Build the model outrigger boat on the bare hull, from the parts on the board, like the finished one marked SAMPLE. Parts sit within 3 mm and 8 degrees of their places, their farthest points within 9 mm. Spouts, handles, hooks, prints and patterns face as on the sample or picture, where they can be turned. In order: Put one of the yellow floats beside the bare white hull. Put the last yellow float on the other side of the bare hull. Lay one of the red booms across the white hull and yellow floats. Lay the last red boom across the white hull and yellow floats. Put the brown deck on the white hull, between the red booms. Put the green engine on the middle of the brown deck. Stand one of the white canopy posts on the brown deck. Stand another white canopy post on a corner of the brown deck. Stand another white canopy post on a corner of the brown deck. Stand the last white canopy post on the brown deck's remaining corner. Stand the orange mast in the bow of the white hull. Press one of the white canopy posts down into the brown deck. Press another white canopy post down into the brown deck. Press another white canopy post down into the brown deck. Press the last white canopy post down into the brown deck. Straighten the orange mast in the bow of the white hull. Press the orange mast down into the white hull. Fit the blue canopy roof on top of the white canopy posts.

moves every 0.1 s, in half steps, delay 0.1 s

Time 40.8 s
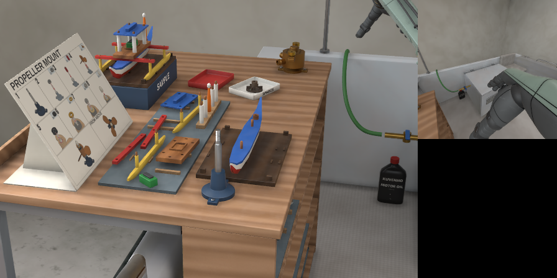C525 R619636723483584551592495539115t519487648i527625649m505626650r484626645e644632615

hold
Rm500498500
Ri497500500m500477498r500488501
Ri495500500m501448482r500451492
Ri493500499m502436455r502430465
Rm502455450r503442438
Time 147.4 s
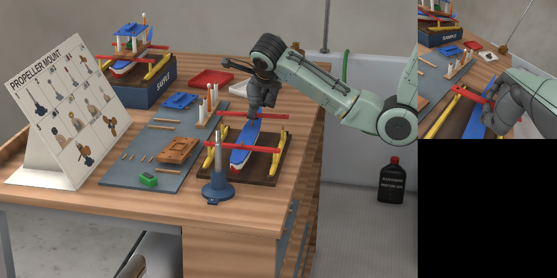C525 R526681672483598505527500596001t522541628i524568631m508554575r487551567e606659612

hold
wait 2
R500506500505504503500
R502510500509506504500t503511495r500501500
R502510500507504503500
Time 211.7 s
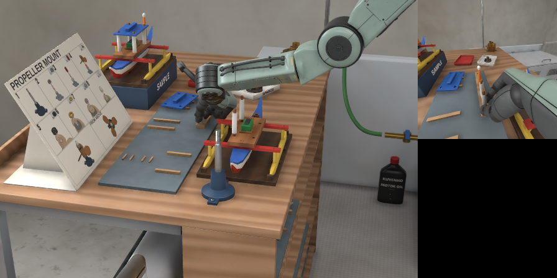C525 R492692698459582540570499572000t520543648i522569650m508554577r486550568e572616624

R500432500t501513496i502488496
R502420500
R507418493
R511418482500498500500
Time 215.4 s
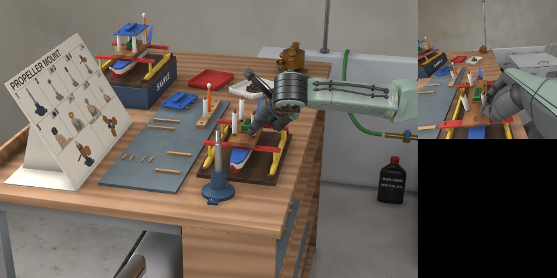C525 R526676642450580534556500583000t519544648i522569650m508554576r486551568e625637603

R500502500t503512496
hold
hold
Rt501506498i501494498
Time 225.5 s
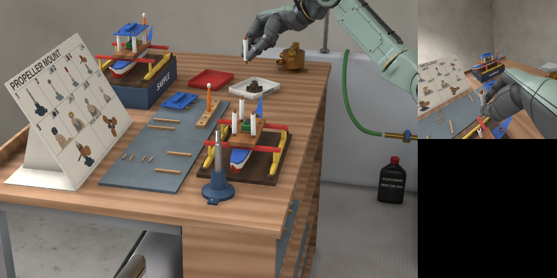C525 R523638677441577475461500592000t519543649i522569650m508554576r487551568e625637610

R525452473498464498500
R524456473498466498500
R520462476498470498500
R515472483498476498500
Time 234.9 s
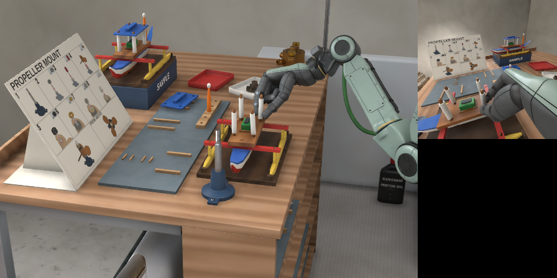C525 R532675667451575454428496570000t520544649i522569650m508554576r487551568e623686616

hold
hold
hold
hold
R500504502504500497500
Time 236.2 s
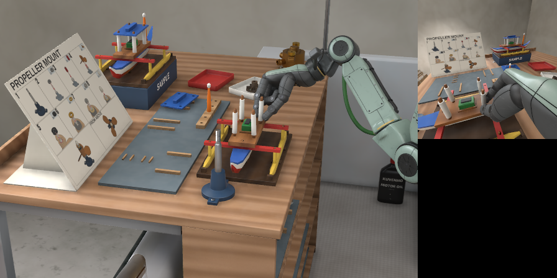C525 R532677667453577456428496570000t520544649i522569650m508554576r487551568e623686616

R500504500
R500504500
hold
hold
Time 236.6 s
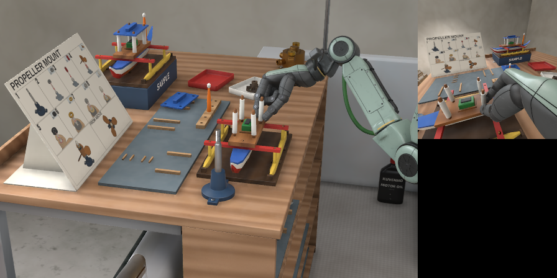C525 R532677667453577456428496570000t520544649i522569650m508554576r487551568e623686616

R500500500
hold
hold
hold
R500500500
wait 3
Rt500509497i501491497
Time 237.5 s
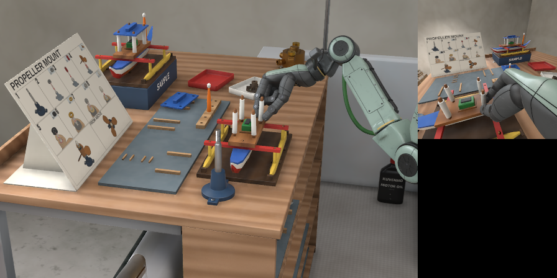C525 R532677667453577456428496570000t520543649i521570650m508554576r487551568e623686616

Rt500503499i500497499
Rt500499500i500501500
hold
Rt500499500i500501500
Rt500499500i500501500
Rt500497500i499503500
Rt500493500i499507500m500500502r500499504
Rt500490500i499509500m500498508r500499506
Rt500490500i499510500m500499505r500499506
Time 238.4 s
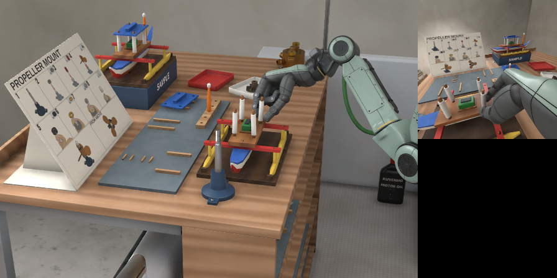C525 R532677667454577456428496570008t520537649i521575650m508554577r487551570e623686616

Rt500493500m500499507r500499506
Rm500501504r500499505
Rm500501504r500499504
Rm500500503
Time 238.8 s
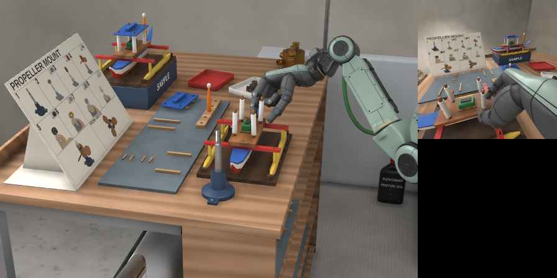C525 R532677667454577456428496570020t520529649i520584650m508553585r487549578e623686616

R502496502m499500502r500499502
R508486511m499500502
R511476526m500500502
R495476552
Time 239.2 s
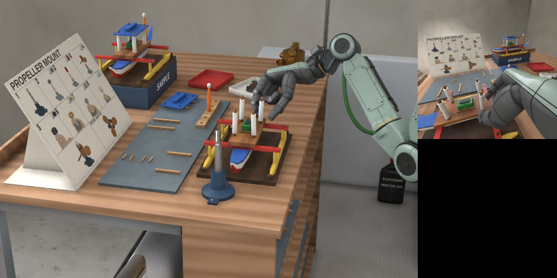C525 R533675668453577456428496570021t519529649i520584650m508553588r487548580e622686617

R475480576496500503500
R461488587
R456492590496500501500
R451494588496500501500
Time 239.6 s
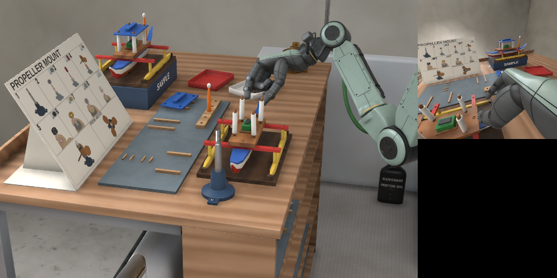C525 R527671685453575454428497569021t519529649i520584650m508553589r487548580e615682631

R451496588496502503500
R451496588498502502500
R452496590498502502500
R452496590498502502500
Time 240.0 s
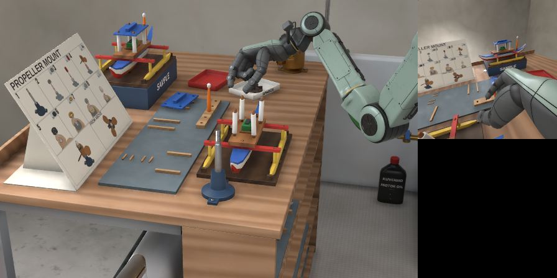C525 R518670703452573452428499569021t519529649i520584650m508553589r487548580e607674647

R451500586498502502500
R452514580498502502500
R456530569498502500500
R467552543
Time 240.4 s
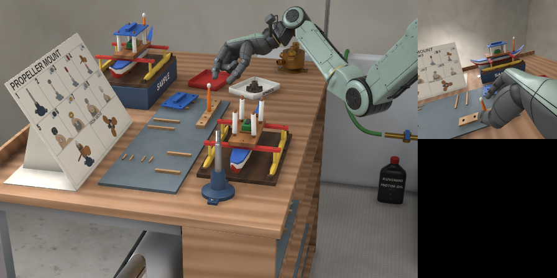C525 R506671723451571449427500569021t520529649i520584650m508553589r487548580e599663662

R481568516500504502500
R490562500
R495542495
R497526496
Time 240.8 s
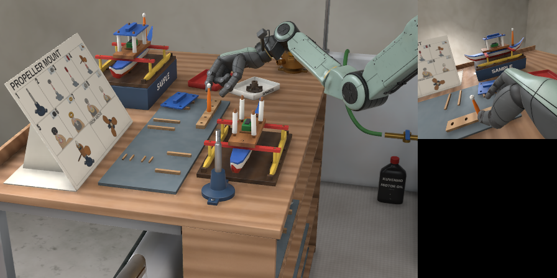C525 R502682727450570449428500570021t520529649i520584650m508553589r487548580e597660664

R499516496
hold
hold
hold
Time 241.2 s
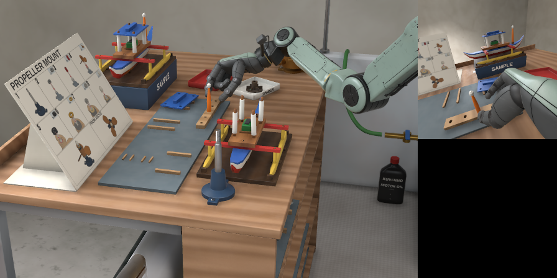C525 R502686727450570449429500570021t520529649i520584650m508553589r487548580e597661663

hold
hold
R493508493t500503500i500496500
R487518486i500496499r500500499
R483524483502498498500t501506499i501493499m500500498r500501498
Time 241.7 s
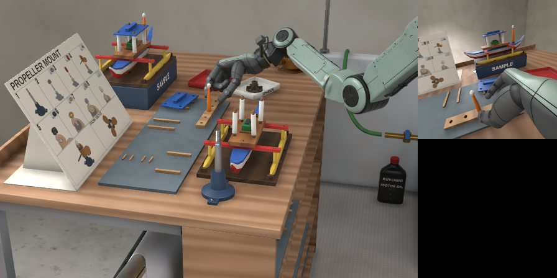C525 R501687726450570449429500570018t520530649i520582650m508553589r487548580e597661663

R483522483t500502500i500498500m500500501r500501500
R487518486500500500500t500501500i500499500m500500501
R492514487t500505499i500496499m500500499r500500499
R495508493t500499500i499500500m499500500r500499500
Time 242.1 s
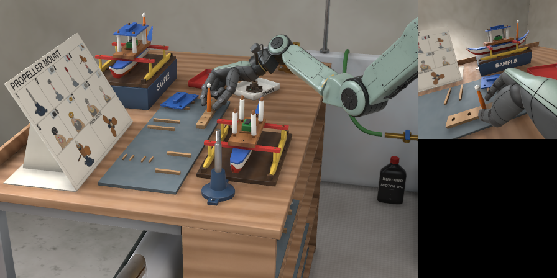C525 R498692722451571449428500570014t520533648i521579650m508553589r487549580e596662661

Rt500499500i500501500m500500501
R498500500t499498501
Ri500501500
hold
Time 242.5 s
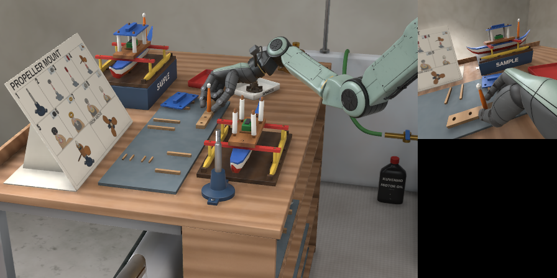C525 R497693722451571449428500570013t520533649i521579650m508553590r487548579e595662660

hold
Rt500503500
Rt500506500i500497501
Rt500506500
Rt500505500i500495500
Rt500505500i501494500
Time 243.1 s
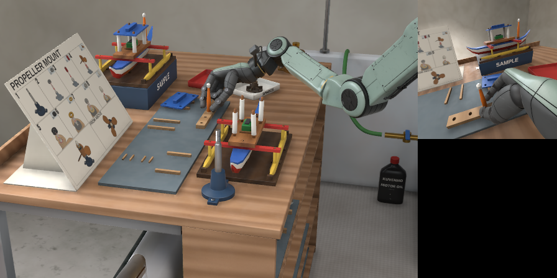C525 R497693722451571449428500570007t519539649i521576651m508553590r487548579e595662660

Rt500505500i501494500
Rt500505500i501494500
Rt500500499i501493500
Rt500505498i500495498m500500499
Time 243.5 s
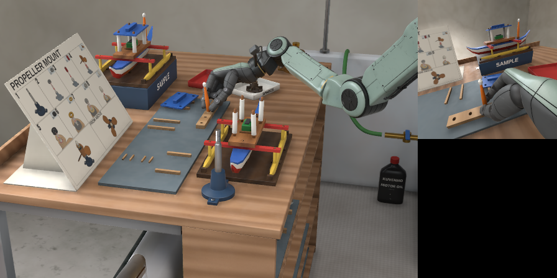C525 R497693722451571449428500570001t520542650i521571651m508553590r487548579e595662660

Rt501509497i501493497m500500496r500501497
Rt501513496i501492496r500500496
Rm500500496
R500498500t501511497m500500496r500500497
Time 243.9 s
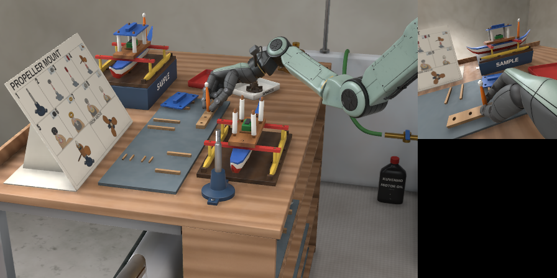C525 R497693722451571449428500570000t519543649i522569650m508553586r487548576e595662660

Rm500500496r500500497
Rm500500496r500500497
Rm500500496r500501497
Rm500500496r500501497
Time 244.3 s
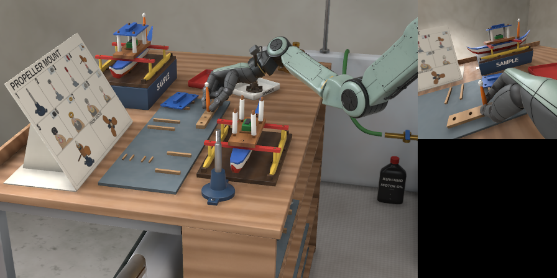C525 R497693722451571449428500570000t519543649i522569650m508553581r487548573e595662660

hold
Rm500500497r500501497
hold
hold
R500476500t502513496i502489496m500501499r500502499
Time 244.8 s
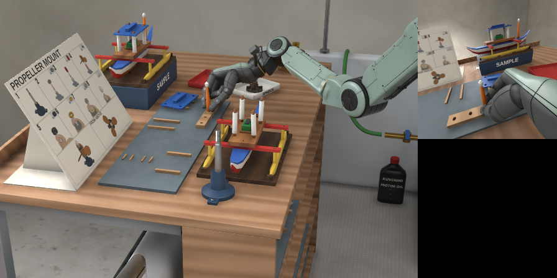C525 R497693722451571449428500570000t519543649i522569650m508553577r487550568e595662660

R500452498t502514496
R505436493500502500500
R514430485500504500500
R529444470500508498500
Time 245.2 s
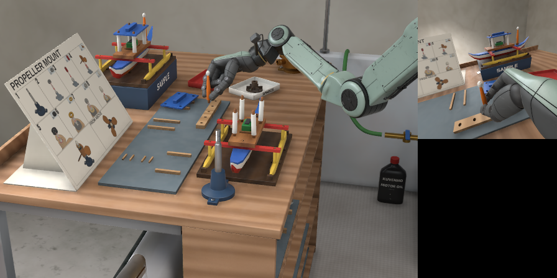C525 R498682721450571450429500571000t519544649i522570650m509554576r487552568e595662660

R543466455500512498500
R549480444498514500500
R556488439498514500500
R561496434498516498500
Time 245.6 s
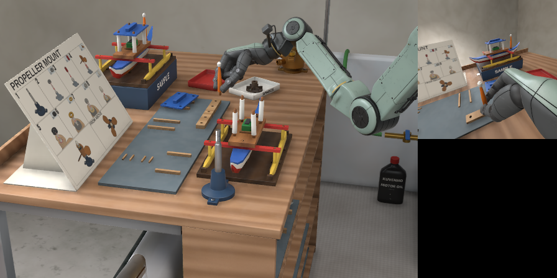C525 R507674711446571456437500578000t519544649i522570650m509554576r487552568e601670651

R564498429498518498500
R567496424498518498500
R568498426498518498500
R565502431498516498500
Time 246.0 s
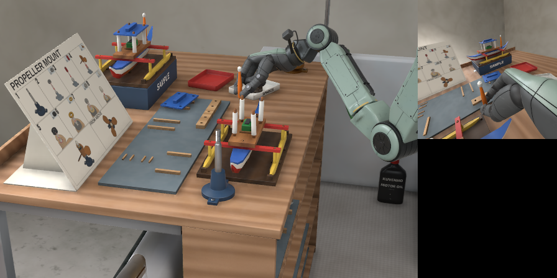C525 R521673696440572464449501586000t519544649i522570650m509554576r487552568e612681634

R547510448498512498500
R527518469498506498500
R510518486
R502512498
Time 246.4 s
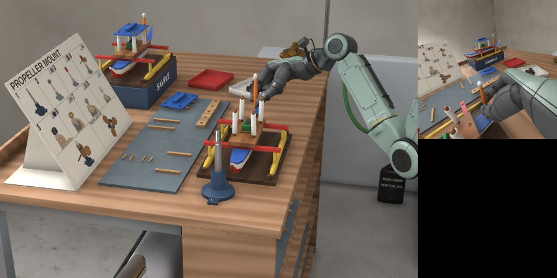C525 R530675686438572469457502590000t519544649i522570650m509554576r487552568e620685620

R500508500
hold
hold
hold
hold
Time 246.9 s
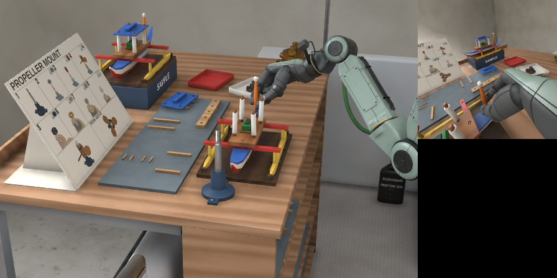C525 R530676686438572468456502590000t519544649i522570650m509554576r487552568e621686619

R502504498505502503500
R503508493511502506500
R503508493
R502506498
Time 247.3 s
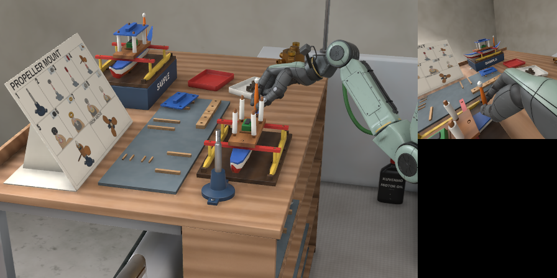C525 R530677686436572472457497590000t519544649i522570650m509554576r487552568e623686616

R500504500t503513496
R500506500
R500504500
R500504500
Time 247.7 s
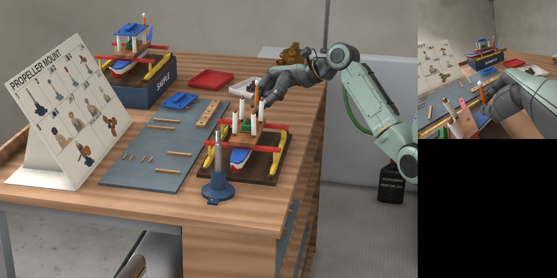C525 R530678686436572472457497590000t520544649i522570650m509554576r487552568e624686615

R500504500
hold
hold
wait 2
Rt502507498i501494498
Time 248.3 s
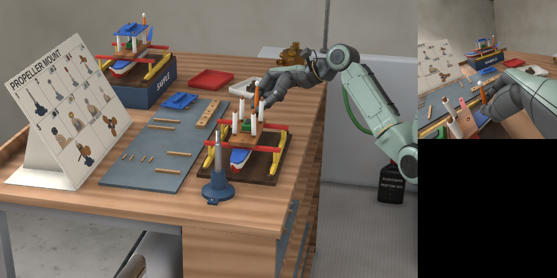C525 R530679686436571472457497590000t520544649i522570650m509554576r487552568e624686615

Rt501500500i500499500
Rt500499500i500501500
hold
Rt500499500i500501500
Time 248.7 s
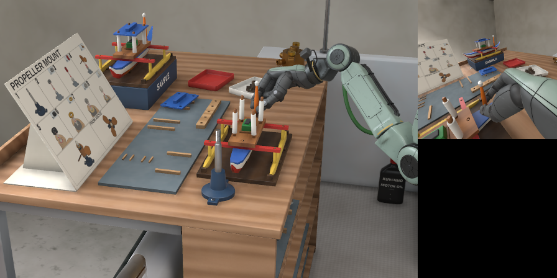C525 R530679686436571472457497590001t520542649i522571650m509554576r487552568e624686615

hold
Rt500495500i499505500m500500501r500500501
Rt500492500i499508500m500501504r500498505
Ri499506500m500498508r500499506
Rm500496507r500499506
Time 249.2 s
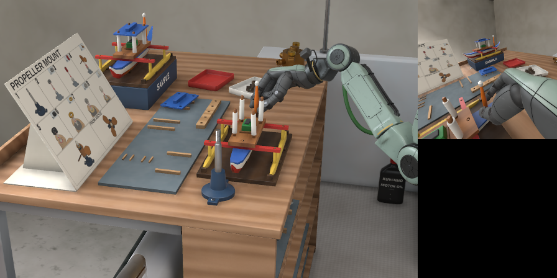C525 R530679686436572472457497590011t520536649i521578650m509555579r487551571e624686615

Rm499499507r500499506
Rm499500506r500498505
R507494503m500501504r500498504
R518482507m500500503r500499502
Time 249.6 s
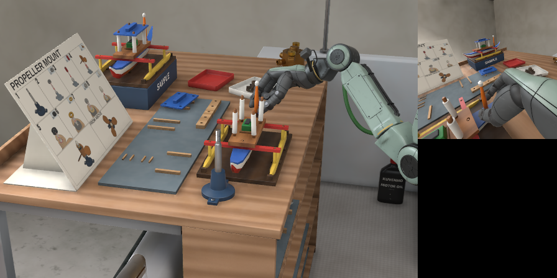C525 R531679686436572472457497590013t520534649i521579650m508552588r487549578e624686615

R524474510
R522474510
R516482507500500500500
R507490503
